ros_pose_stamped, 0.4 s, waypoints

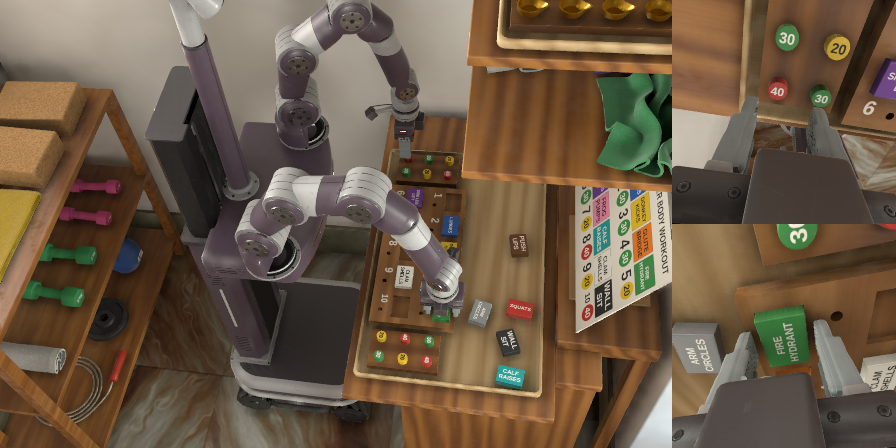R 446 -193 824, -1 17 -98, -100 -1 1, 54. L 312 256 873, -1 -1 -100, 0 -100 1, 47. Base. Camera 514 -1093 2443, -18 56 -81, 98 17 -10
right_pose: {position: {x: 0.4456, y: -0.1931, z: 0.8237}, orientation: {x: -0.706, y: 0.703, z: 0.066, w: 0.057}}
right_gripper: {position: 0.0537}
left_pose: {position: {x: 0.3116, y: 0.2560, z: 0.8729}, orientation: {x: 1.000, y: -0.001, z: -0.003, w: 0.004}}
left_gripper: {position: 0.0467}
base: {forward: 0.0000, left: 0.0000, turn_left: 0.000}

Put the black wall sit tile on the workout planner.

right_pose: {position: {x: 0.4581, y: -0.1982, z: 0.8420}, orientation: {x: -0.703, y: 0.706, z: 0.066, w: 0.058}}
left_pose: {position: {x: 0.3118, y: 0.2568, z: 0.8734}, orientation: {x: 1.000, y: -0.001, z: -0.003, w: 0.004}}
base: {forward: -0.0002, left: 0.0000, turn_left: 0.000}
